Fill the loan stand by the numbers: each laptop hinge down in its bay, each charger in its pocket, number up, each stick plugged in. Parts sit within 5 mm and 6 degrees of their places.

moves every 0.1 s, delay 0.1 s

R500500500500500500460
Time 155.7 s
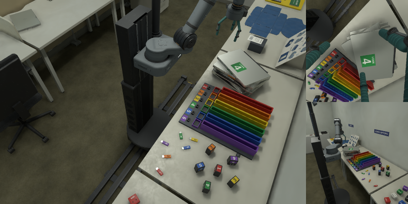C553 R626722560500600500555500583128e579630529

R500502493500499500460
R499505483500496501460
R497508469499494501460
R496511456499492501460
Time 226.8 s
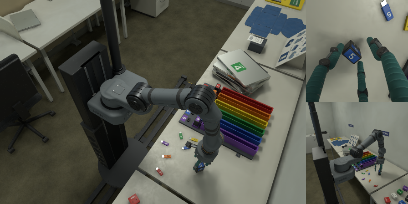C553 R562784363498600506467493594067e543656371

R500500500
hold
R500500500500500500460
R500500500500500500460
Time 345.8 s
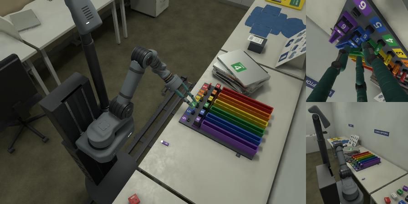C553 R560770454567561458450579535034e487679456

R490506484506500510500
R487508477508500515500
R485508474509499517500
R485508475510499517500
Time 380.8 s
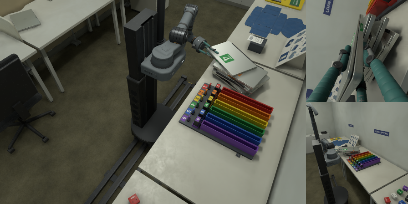C553 R618768564563500422432549445030e569709614

R510466492500496505500e504458492
R517458487497493507500e508454485
R525455483496492508500e512452475
R527454481495493509500e512450465
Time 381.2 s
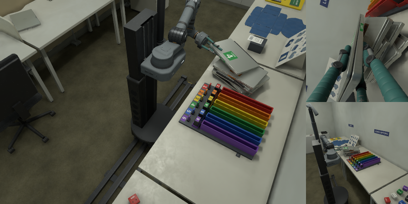C553 R625755561569513429430537439030e571683606

R527456481494493509500e510457459
R527455482494493508500e506460455
R529456483493492507500e503464452
R529457483493492508500
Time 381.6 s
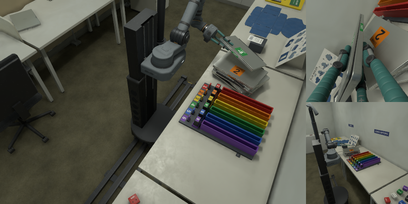C553 R639736552574528439434514427030e572659582

R530459484493492508500
R530460485492492507500
R531462486490492506500
R531464486489492506500
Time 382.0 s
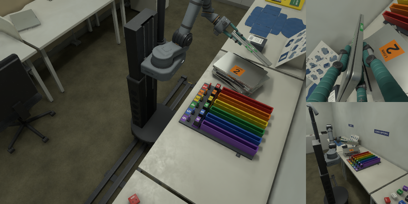C553 R652721545574540445443493418030e568647559

R532465486488491507500
R533467487488491506500
R533469487488491505500
R534471488487491505500
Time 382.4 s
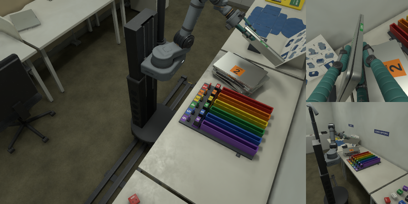C553 R667709539572547449459470414030e569646549

R534473489486491504500
R534476490485491504500
R535478491485491503500
R535481491485490503500
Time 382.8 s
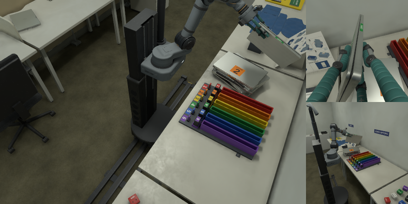C553 R682702534571548449476448418030e578649548

R535483492485490503500
R534486492485490503500
R535487493484490503500
R533488494485490502500
